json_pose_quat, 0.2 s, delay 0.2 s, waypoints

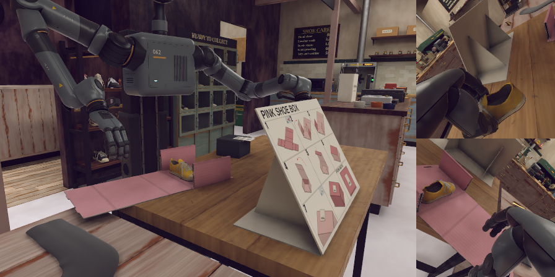R 299 -335 892, 4 -1 -100, 100 7 4, 70, tips 16 3 124, 28 90 125, 6 90 124, -16 90 121. L 578 298 921, 10 -10 -99, -72 68 -14, 32, tips 17 -20 124, 25 -68 125, 6 -69 125, -14 -65 121. Base. Camera 1129 -695 1119, -72 66 -20, 67 74 1
{"right": {"position": [0.299, -0.335, 0.892], "rotation": [0.019, 0.683, 0.731, 0.010], "gripper": 0.070, "thumb": [0.016, 0.003, 0.124], "index": [0.028, 0.090, 0.125], "middle": [0.006, 0.090, 0.124], "ring": [-0.016, 0.090, 0.121]}, "left": {"position": [0.578, 0.298, 0.921], "rotation": [0.027, -0.395, 0.916, -0.065], "gripper": 0.032, "thumb": [0.017, -0.020, 0.124], "index": [0.025, -0.068, 0.125], "middle": [0.006, -0.069, 0.125], "ring": [-0.014, -0.065, 0.121]}, "base": [0.000, 0.000, 0.000]}

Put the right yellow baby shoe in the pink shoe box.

{"right": {"thumb": [0.016, 0.004, 0.123], "index": [0.028, 0.090, 0.124], "middle": [0.006, 0.091, 0.124]}, "left": {"position": [0.523, 0.209, 0.924], "rotation": [0.014, -0.274, 0.959, -0.073], "gripper": 0.018, "thumb": [0.018, -0.037, 0.120], "index": [0.024, -0.060, 0.123], "middle": [0.006, -0.064, 0.123], "ring": [-0.014, -0.063, 0.120]}, "base": [0.000, 0.000, 0.001]}
